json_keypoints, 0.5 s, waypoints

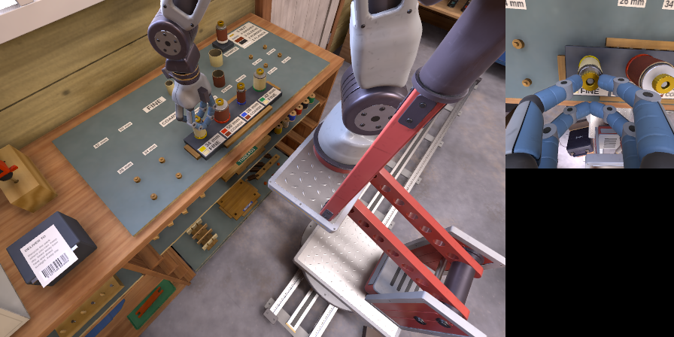R 630 213 935, 0 -1 -100, 5 -100 1, 16, tips 19 -15 146, 18 17 146, -18 5 143, -18 -5 142. Base. Camera 237 460 1444, 31 -38 -87, -77 -64 1
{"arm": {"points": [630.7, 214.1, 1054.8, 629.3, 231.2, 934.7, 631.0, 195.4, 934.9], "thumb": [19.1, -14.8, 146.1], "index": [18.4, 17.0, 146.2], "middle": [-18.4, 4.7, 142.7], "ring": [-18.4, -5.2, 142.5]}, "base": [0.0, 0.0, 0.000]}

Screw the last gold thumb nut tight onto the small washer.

{"arm": {"points": [631.5, 220.2, 1055.7, 634.1, 229.6, 935.7, 627.6, 210.0, 935.8], "thumb": [19.0, 8.3, 134.2], "index": [18.4, -17.0, 128.2], "middle": [-18.4, -17.3, 129.6], "ring": [-18.4, 16.8, 129.4]}, "base": [0.0, -0.1, 0.000]}
